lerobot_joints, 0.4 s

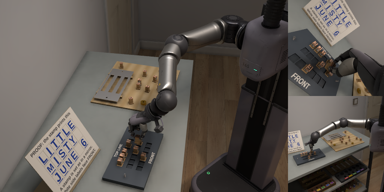R joints 91 15 79 61 -120 -90 105, 639 -91 82, 0 -1 -100, 55 -84 0, 4, tips 14 28 104, 14 50 105, 5 38 53, -9 36 46. Torso joints 794. Base. Camera 1189 597 935, -51 -61 -61, -77 64 0
{"j1.pos": 90.9, "j2.pos": 15.1, "j3.pos": 78.6, "j4.pos": 61.2, "j5.pos": -120.1, "j6.pos": -89.8, "j7.pos": 105.5, "grip.pos": 5, "thumb_x.pos": 14.0, "thumb_y.pos": 27.6, "thumb_z.pos": 104.3, "index_x.pos": 13.8, "index_y.pos": 50.0, "index_z.pos": 105.0, "middle_x.pos": 5.4, "middle_y.pos": 37.9, "middle_z.pos": 52.9, "ring_x.pos": -9.1, "ring_y.pos": 35.9, "ring_z.pos": 46.4, "t1.pos": 794.3, "forward.pos": 0.0, "left.pos": 0.0, "turn_left.pos": 0.0}

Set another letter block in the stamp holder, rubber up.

{"j1.pos": 90.8, "j2.pos": 15.1, "j3.pos": 78.6, "j4.pos": 60.7, "j5.pos": -120.1, "j6.pos": -89.6, "j7.pos": 105.2, "grip.pos": 0, "thumb_x.pos": 15.0, "thumb_y.pos": 40.5, "thumb_z.pos": 100.1, "index_x.pos": 15.0, "index_y.pos": 38.8, "index_z.pos": 101.2, "middle_x.pos": 5.4, "middle_y.pos": 38.0, "middle_z.pos": 52.7, "ring_x.pos": -9.1, "ring_y.pos": 35.9, "ring_z.pos": 46.3, "t1.pos": 794.4, "forward.pos": -1.8, "left.pos": -1.5, "turn_left.pos": 0.0}
